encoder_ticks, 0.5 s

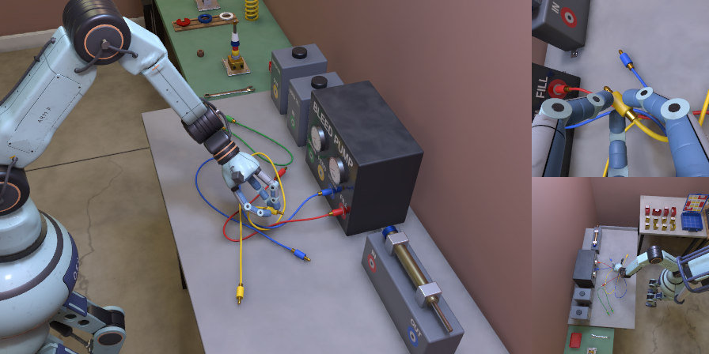R joints -17 30 116 -94 43 -52, 537 1 941, 54 -52 -66, -64 25 -73, 13, tips 0 -17 146, 14 3 146, -13 3 146. Torso joints 278. Base. Camera 363 -894 1931, 13 70 -70, 99 -17 1
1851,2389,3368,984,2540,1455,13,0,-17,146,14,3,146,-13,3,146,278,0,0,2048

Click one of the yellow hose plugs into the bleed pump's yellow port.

1833,2386,3384,803,2460,1414,0,0,-16,146,-3,2,139,3,2,139,278,0,0,2048
